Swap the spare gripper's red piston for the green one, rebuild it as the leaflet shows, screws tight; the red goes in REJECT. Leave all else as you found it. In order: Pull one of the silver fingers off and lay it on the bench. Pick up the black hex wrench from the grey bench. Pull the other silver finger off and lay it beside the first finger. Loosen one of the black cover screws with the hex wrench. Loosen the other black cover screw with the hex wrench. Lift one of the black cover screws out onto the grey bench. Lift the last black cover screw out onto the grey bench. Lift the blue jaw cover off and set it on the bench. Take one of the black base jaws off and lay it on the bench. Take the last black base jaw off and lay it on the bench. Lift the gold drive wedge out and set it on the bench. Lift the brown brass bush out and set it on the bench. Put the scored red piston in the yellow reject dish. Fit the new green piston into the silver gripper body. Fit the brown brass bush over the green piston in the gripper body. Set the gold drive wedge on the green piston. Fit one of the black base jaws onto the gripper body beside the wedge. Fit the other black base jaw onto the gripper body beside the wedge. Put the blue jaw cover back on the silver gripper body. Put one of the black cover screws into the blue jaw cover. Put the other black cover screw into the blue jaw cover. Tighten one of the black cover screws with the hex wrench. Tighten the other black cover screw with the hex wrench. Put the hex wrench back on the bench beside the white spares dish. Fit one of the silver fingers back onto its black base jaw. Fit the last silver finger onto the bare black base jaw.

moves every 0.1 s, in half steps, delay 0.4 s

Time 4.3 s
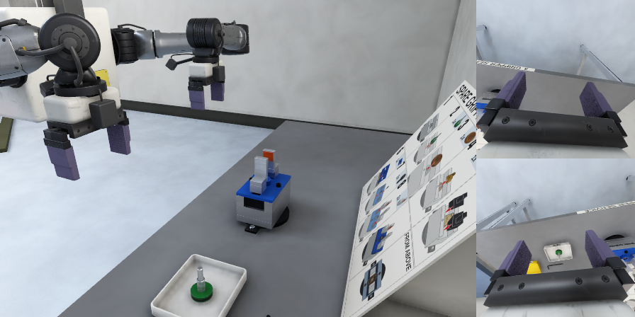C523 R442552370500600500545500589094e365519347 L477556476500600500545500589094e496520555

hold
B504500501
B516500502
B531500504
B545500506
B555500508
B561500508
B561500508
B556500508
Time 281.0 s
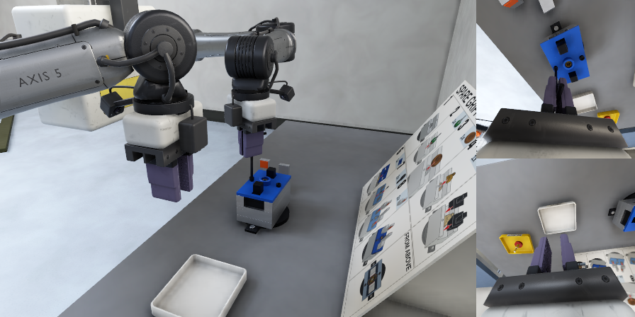C523 R477552346500600500540500592019e399522325 L504562402501600500531500405005e523516481

L499502502502608501500
L500496500502564501500
L499488502499512502500
L498488499499450502500e499486502
L498494499500408500500
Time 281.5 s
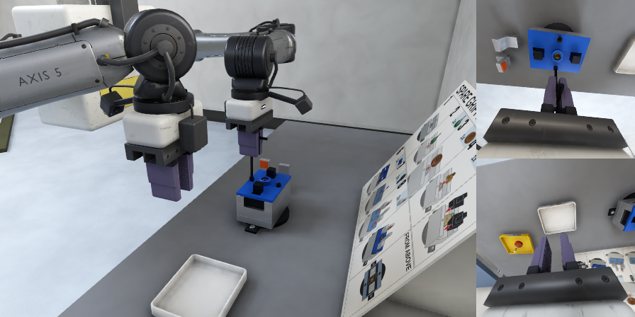C523 R477552346500600500540500592019e399521325 L504562402501600500435501424005e524518482

L501498498500388500500
L499498497500384500500
L501500498500382500500e499496497
L499500497500382500500
L501500498500384500500e498488499
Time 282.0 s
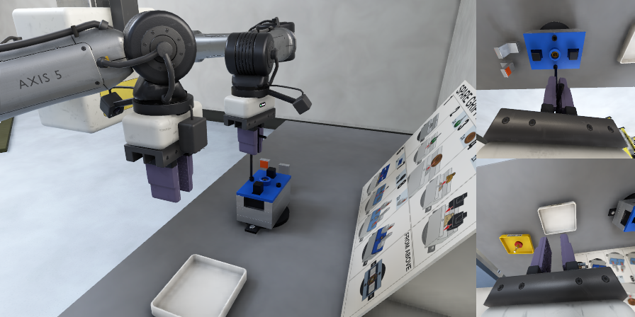C523 R477552346500600500540500592019e399522325 L504561402500600500446500416005e523517482

L501504498500384500500
L501500498500384500500
L501498498500384500500
L503498499500384500500e498488499
L502500501498382499500
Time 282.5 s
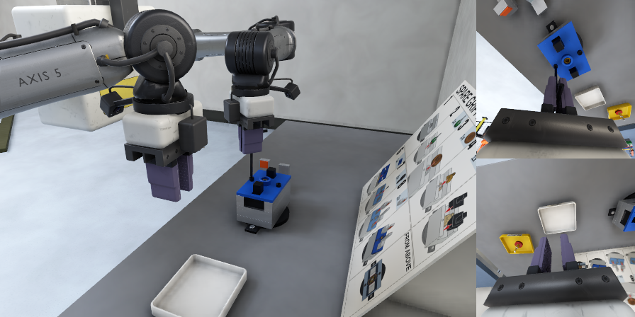C523 R477552346500600500540500592019e399522325 L504561402500600500555500416005e523515481

L502500501500382500500
L502502501500382500500
L502500501500384500500e498486499
L502500501500384500500
L502498501498382499500
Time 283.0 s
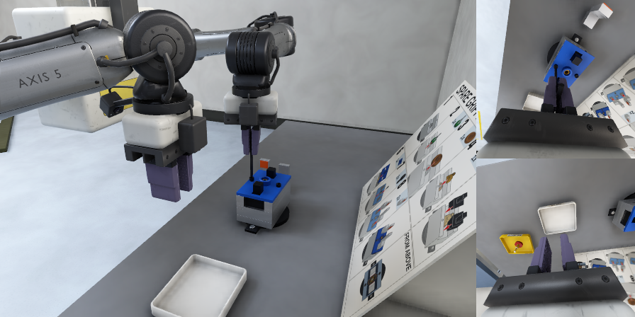C523 R477552346500600500540500592019e399522325 L504561402500600500600500506005e523513481

L501502503500382500500
L501500503500384500500e499486502
L502502501499392502500
L500506500498428499500
L499514502500470500500
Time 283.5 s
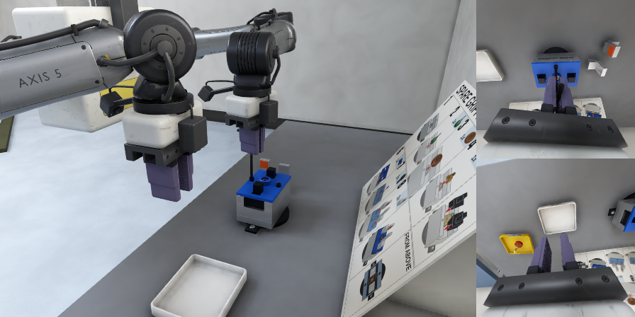C523 R477552346500600500540500592019e399522325 L505561402500600500554500584005e523511481

L498510499500504500500
L500504500500522500500
L500504500500520500500
hold
hold
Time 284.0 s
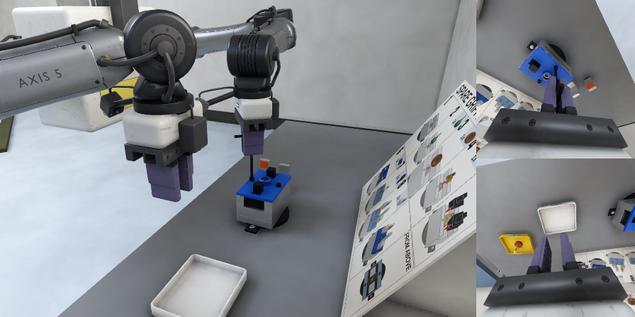C523 R477552346500600500540500592019e399522325 L505562402500600500483500599005e523510482

L498504499500548500500
L499504497500594500500e499506497
L499504497500616500500
L498504499500616500500
L498504499500616500500
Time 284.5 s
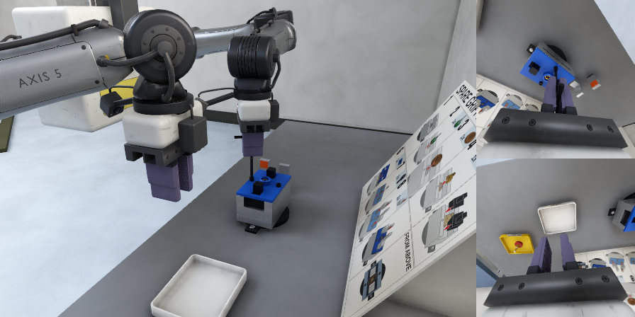C523 R477552346500600500540500592019e399522325 L505563402500600500493500600005e523511482

L498504499500618500500e501510498
L498504499500618500500
L498504499500618500500
L498504499500618500500e499506497
L497504501500618500500
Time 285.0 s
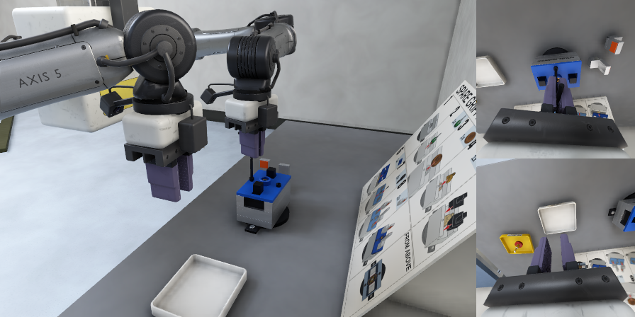C523 R477552346500600500540500592019e399521325 L505563402500600500582500557005e523513481

L497504501500618500500
L497504501500616500500
L497504501500618500500e500502500
L497504501500618500500
L497504501500618500500
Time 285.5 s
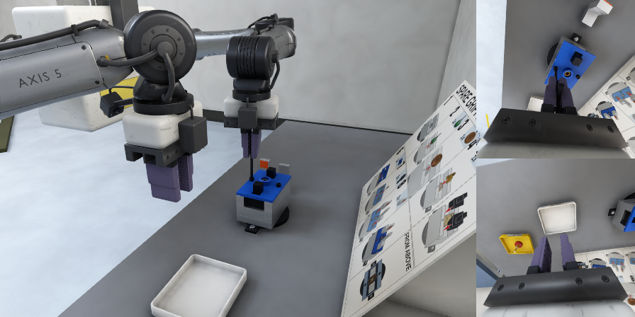C523 R477552346500600500540500592019e399521325 L504563402500600500595500468005e523515481

L499504502500618500500
L499504502500618500500e502506504
L499504502499618502500
L499504502502616501500
L499502502502608501500
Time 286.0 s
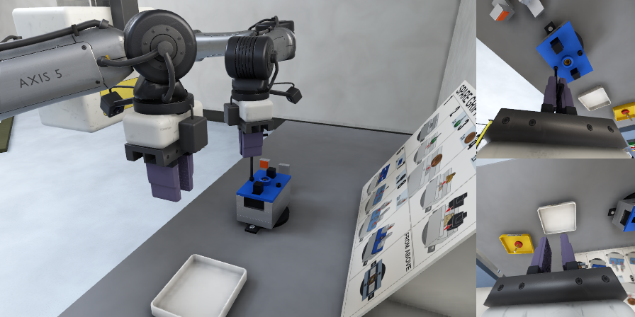C523 R477552346500600500540500592019e399522325 L504563402501600500521500402005e523516481

L500496500500564500500
L500490500499512502500e501490503
L498488499499452502500e498482499
L498492499500408500500
L498498499500388500500
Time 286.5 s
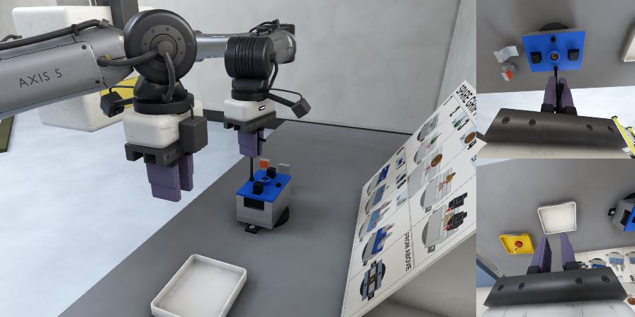C523 R477552346500600500540500592019e399522325 L504563402501600500428501431005e524518482

L499500497500384500500
L501500498500384500500e498492496
L501500498500382500500
L501500498500382500500
L501500498500382500500
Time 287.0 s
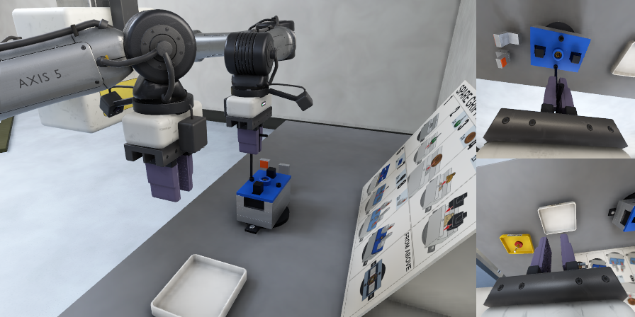C523 R477552346500600500540500592019e399522325 L504561402500600500474500403005e523516481

L501500498500382500500e498488499
L501500498498382499500
L501500498498384499500
L502502501500384500500
L502500501499382502500e500492500
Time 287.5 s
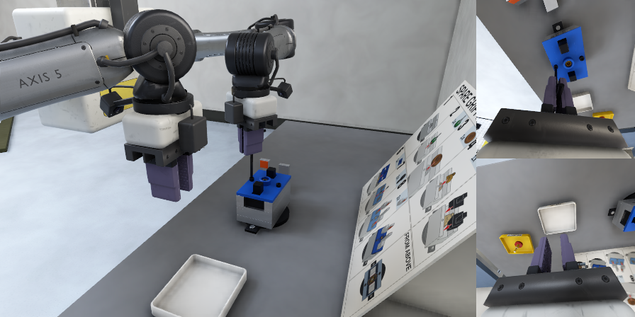C523 R477552346500600500540500592019e399522325 L504561402500600500571500430005e523514481

L502500501499382502500
L502498501500384500500e499486502
L502500501500384500500
L502500501500384500500
L502500501500382500500e499488502
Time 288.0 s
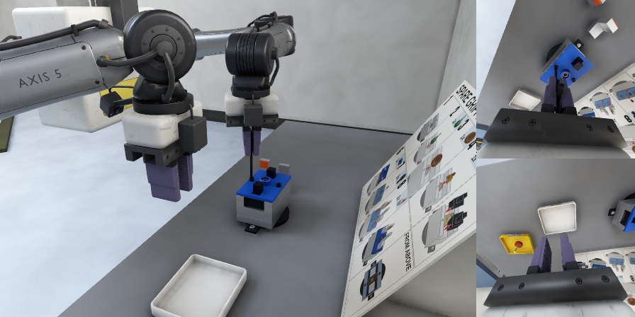C523 R477552346500600500540500592019e399521325 L504561402500600500596500526005e523512481

L501500503500382500500
L499500502500390500500
L499508502500426500500e499492502
L500512500
L500510500500506500500
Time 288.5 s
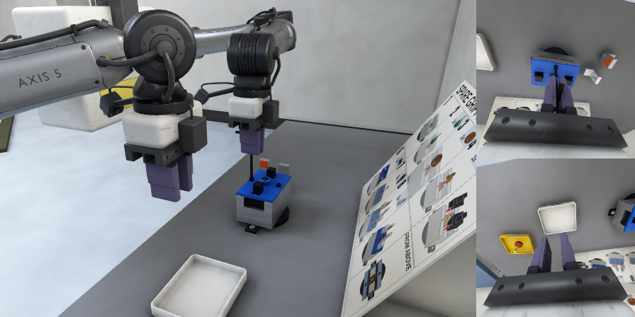C523 R477552346500600500540500592019e399521325 L505561402500600500536500593005e523510481

L500506500500522500500
L500504500500520500500
hold
hold
L500504500500546500500
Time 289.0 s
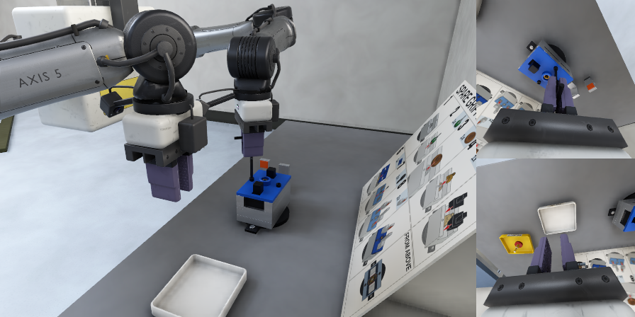C523 R477552346500600500540500592019e399521325 L505563402500600500485500599005e522509481

L498504499500592500500
L499504497500616500500e501514498
L499504497500618500500
L498504499500618500500
L498504499500618500500e502510501
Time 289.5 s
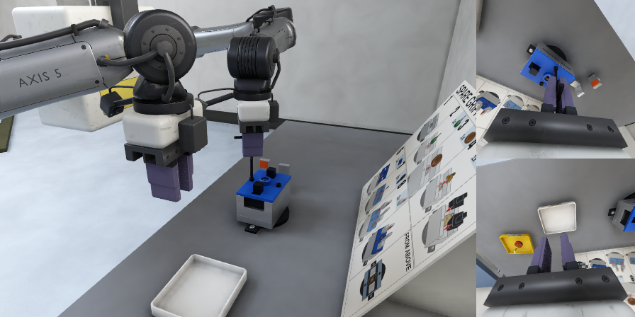C523 R477552346500600500540500592019e399521325 L505563402500600500504500600005e523510481

L498504499500618500500
L498504499500616500500
L498504499500618500500e500506500
L498504499500618500500
L497504501500618500500
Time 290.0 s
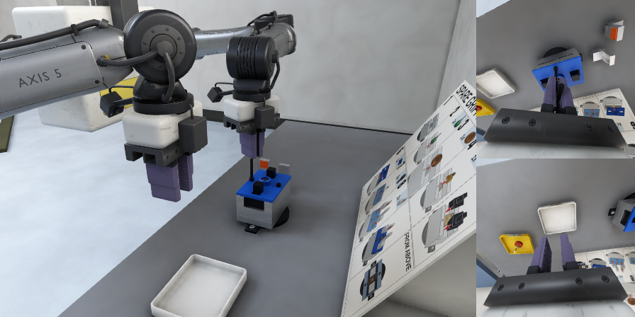C523 R477552346500600500540500592019e399521325 L505563402500600500588500548005e523513481

L497504501500618500500
L497504501500618500500e502508501
L497504501500618500500
L499504502500618500500
L499504502502618501500e501504503
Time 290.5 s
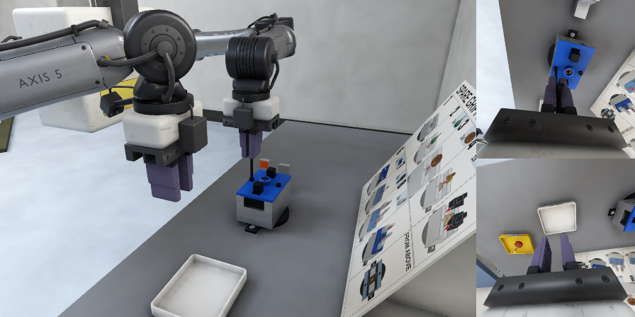C523 R477552346500600500540500592019e399522325 L504563402500600500581500441005e523515481

L499504502501616503500
L499504502500616500500
L499504502500618500500
L499502502500610500500e502504501
L500496500501566503500
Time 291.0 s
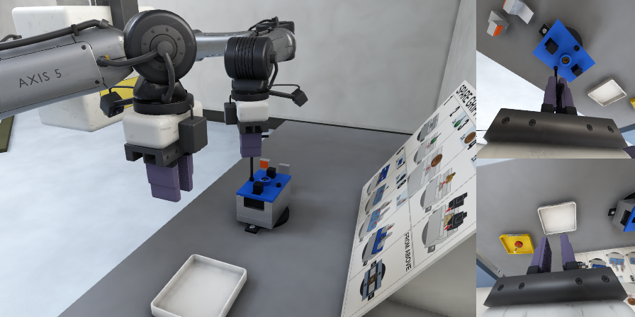C523 R477552346500600500540500592019e399522325 L504563402500600500490501400005e523516481

L500488500499510502500
L498488499500450500500
L498492499500408500500e498488499
L498500499500388500500e498490499
L501500498500384500500
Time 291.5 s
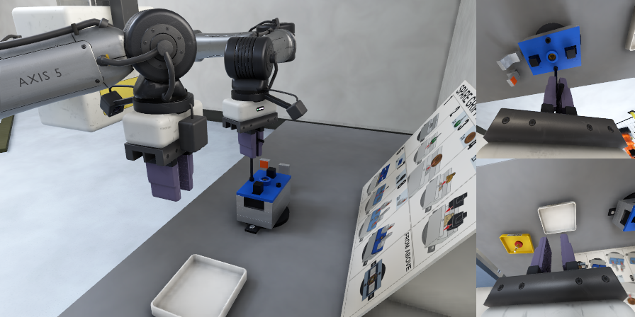C523 R477552346500600500540500592019e399521325 L504563402500600500422500438005e524517482

L501500498500384500500
L499500497500384500500e498492499
L499500497500382500500
L501498498498382499500
L503500499500382500500e499490502
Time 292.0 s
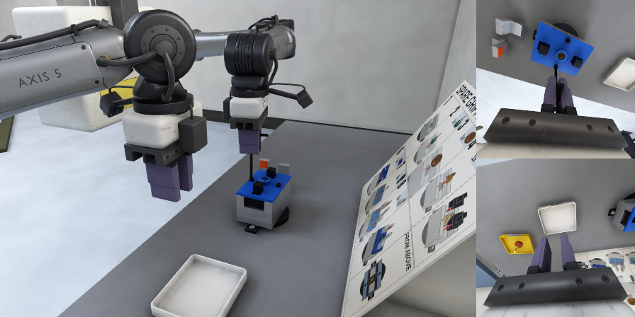C523 R477552346500600500540500592019e399522325 L504561402500600500495500400005e523515481

L503500499500384500500
L501500498500384500500
L501500498498382499500
L502500501498382499500e501490503
L503500502500384500500
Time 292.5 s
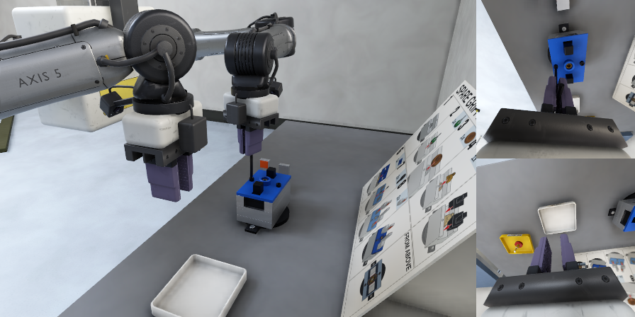C523 R477552346500600500540500592019e399522325 L504561402500600500584500446005e523513481

L503500502499384502500e499484502
L502502501499384502500
L499498502500382500500
L499500502500382500500
L500500500500384500500e497484501
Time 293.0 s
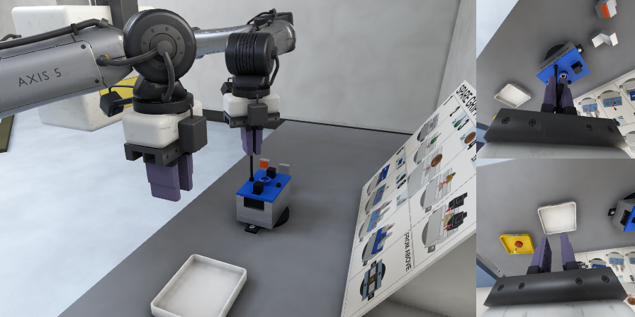C523 R477552346500600500540500592019e399521325 L505561402500600500589499546005e523511481

L502502501500392500500
L502506501500426500500
L499514502
L499510502500506500500
L500506500500522500500
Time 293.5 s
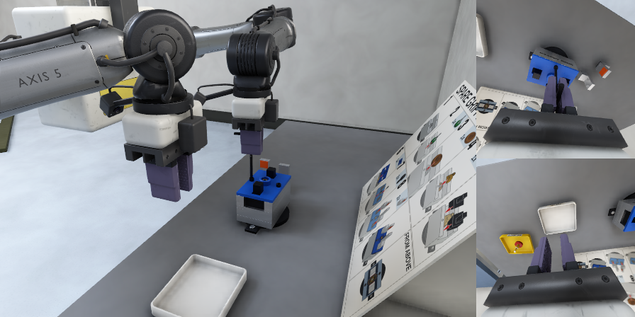C523 R477552346500600500540500592019e399522325 L505561402500600500515500599005e522508481

L500504500500520500500
hold
hold
L500504500500546500500
L499504497500592500500e501510498
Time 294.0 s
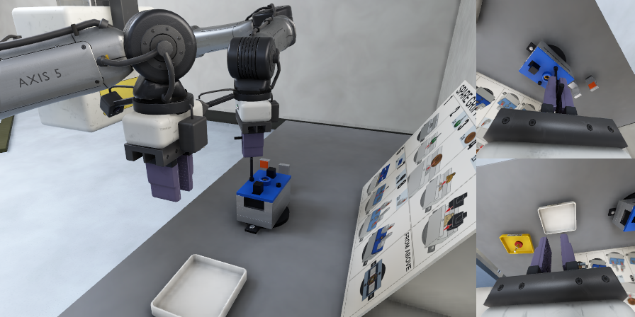C523 R477552346500600500540500592019e399522325 L505563402500600500492500600005e522508481

L499504497500616500500
L499504497500618500500
L498504499500618500500e502512501
L498504499500618500500
L498504499500618500500
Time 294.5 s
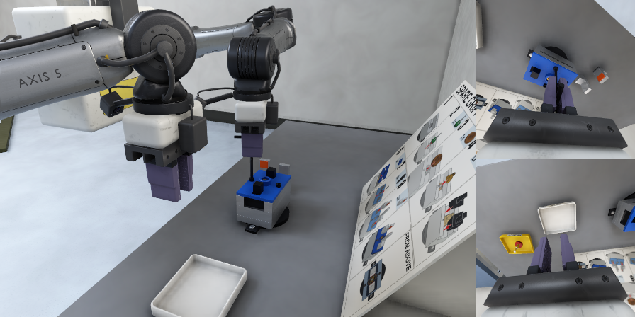C523 R477552346500600500540500592019e399521325 L505563402500600500524500597005e523509481

L498504499500618500500e501512498
L498504499500618500500
L497504501500618500500e502508501
L497504501500616500500
L497504501500618500500
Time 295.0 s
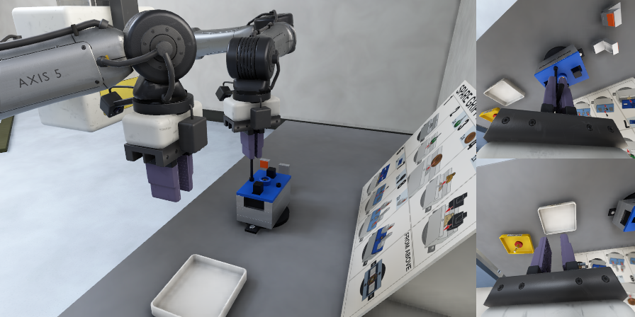C523 R477552346500600500540500592019e399522325 L505563402500600500596500529005e523512481

L497504501500618500500e500504500
L497502501500618500500
L499502502500618500500
L499502502500618500500
L499502502502618501500e502508501
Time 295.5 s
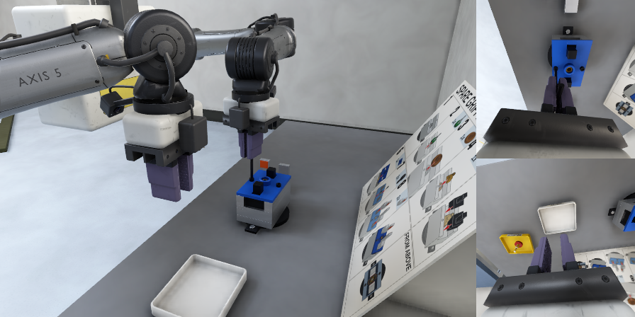C523 R477552346500600500540500592019e399521325 L504563402500600500567500426005e523514481

L499502502502616501500
L499502502502616501500
L499502502499608502500e502506504
L499494502499564502500
L500488500500510500500
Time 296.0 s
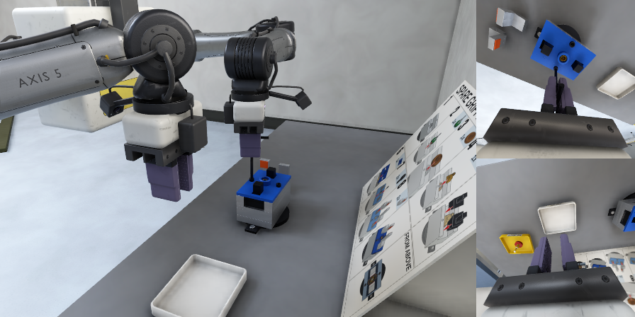C523 R477552346500600500540500592019e399521325 L504563402501600500469500405005e523516481

L498488499502450501500
L498494499500406500500e498492499
L499498497500386500500
L501500498500384500500e498492499
L499500497499384502500
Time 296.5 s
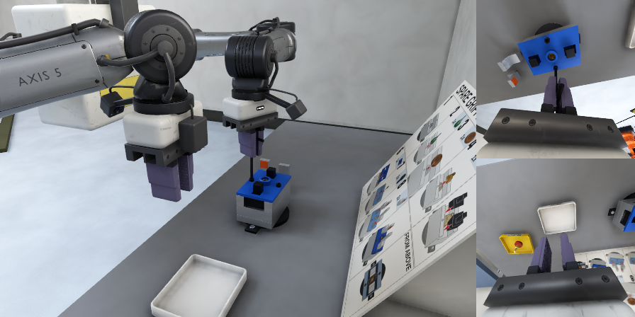C523 R477552346500600500540500592019e399521325 L504562402501600500425500433005e524516482

L501500498498384499500e498488499
L501500498500382500500
L501500498500382500500
L501500498500384500500e498492499
L501500498500384500500
